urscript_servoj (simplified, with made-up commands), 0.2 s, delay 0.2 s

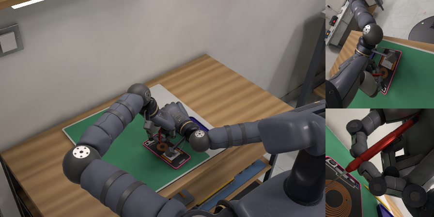R joints 67 15 -91 88 -21 -66 81, 681 36 835, 77 -5 -64, 62 31 72, 0, tips 35 65 102, 21 42 64, 5 40 64, -10 38 59, -22 38 55. L joints 92 35 -94 84 111 -69 -57, 556 108 844, 11 17 -98, 18 96 19, 0, tips 18 -36 107, 19 -57 108, 6 -45 63, -11 -43 56, -22 -42 51. Torso joints 560. Base. Camera -283 470 1796, 69 -31 -66, -39 -92 2
right: servoj([1.1780, 0.2611, -1.5926, 1.5311, -0.3581, -1.1461, 1.4176])
right: rq_move(255)
right: set_thumb([0.035, 0.065, 0.102])
right: set_index([0.021, 0.042, 0.064])
right: set_middle([0.005, 0.040, 0.064])
right: set_ring([-0.010, 0.038, 0.059])
right: set_little([-0.022, 0.038, 0.055])
left: servoj([1.6069, 0.6026, -1.6398, 1.4734, 1.9360, -1.2002, -0.9916])
left: rq_move(255)
left: set_thumb([0.018, -0.036, 0.107])
left: set_index([0.019, -0.057, 0.108])
left: set_middle([0.006, -0.045, 0.063])
left: set_ring([-0.011, -0.043, 0.056])
left: set_little([-0.022, -0.042, 0.051])
set_torso([0.560])
set_base([0.000, 0.000, 0.0000])

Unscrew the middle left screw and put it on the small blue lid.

right: servoj([1.1781, 0.2604, -1.5926, 1.5292, -0.3576, -1.1449, 1.4177])
right: set_thumb([0.034, 0.065, 0.102])
right: set_index([0.021, 0.042, 0.065])
right: set_little([-0.022, 0.037, 0.055])
left: servoj([1.6055, 0.6048, -1.6415, 1.4733, 1.9303, -1.1924, -0.9745])
left: set_thumb([0.018, -0.044, 0.103])
left: set_index([0.020, -0.051, 0.105])
left: set_ring([-0.011, -0.043, 0.055])
left: set_little([-0.021, -0.042, 0.051])
